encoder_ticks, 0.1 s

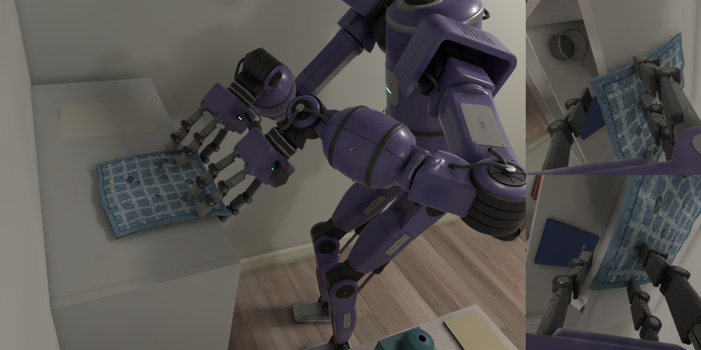R joints 62 -2 -28 102 4 -96 114, 595 192 1055, 62 31 -72, 65 32 69, 55. L joints 32 86 -17 131 41 -72 -17, 553 350 1054, 67 17 -72, 70 18 69, 63. Torso joints 492. Camera 647 1003 1646, -21 -77 -61, -98 16 13
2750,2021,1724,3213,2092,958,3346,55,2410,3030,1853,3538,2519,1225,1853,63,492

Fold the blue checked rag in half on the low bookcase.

2743,2020,1718,3253,2081,930,3348,38,2392,3056,1877,3566,2529,1222,1873,38,492
